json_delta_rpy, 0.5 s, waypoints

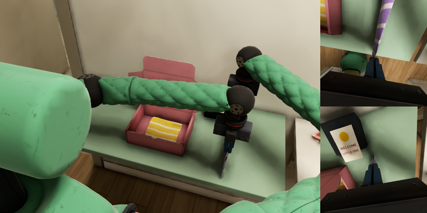R 818 -337 949, 0 0 -100, -8 -100 0, 2. L 579 -317 949, 0 -1 -100, -9 -100 1, 3. Base. Camera -92 -261 1689, 73 19 -66, 26 -97 0

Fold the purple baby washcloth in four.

{"right": {"position": {"x": -3.8, "y": -49.8, "z": -71.6}, "rotation": {"roll": 0.3, "pitch": -0.2, "yaw": -0.4}, "grip": 0.00}, "left": {"position": {"x": -5.2, "y": -49.3, "z": -71.5}, "rotation": {"roll": 0.5, "pitch": -0.1, "yaw": -0.2}, "grip": 0.06}}
